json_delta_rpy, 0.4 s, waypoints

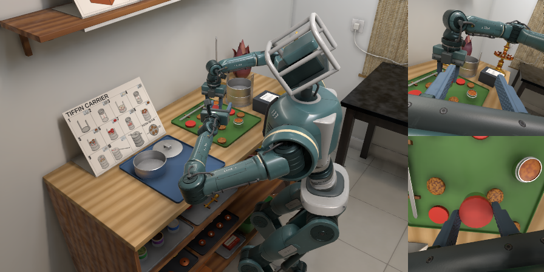R 461 -335 109, 0 0 -100, -100 5 0, 53. L 370 -137 249, 3 -100 0, -100 -3 1, 68. Base. Camera -2 1194 1050, 26 -78 -57, -95 -30 -3

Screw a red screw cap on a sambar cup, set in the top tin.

{"right": {"position": {"x": -28.3, "y": 10.4, "z": 54.8}, "rotation": {"roll": 0.1, "pitch": 0.2, "yaw": 31.4}, "grip": 0.39}, "left": {"position": {"x": -0.2, "y": 0.1, "z": -0.2}}}
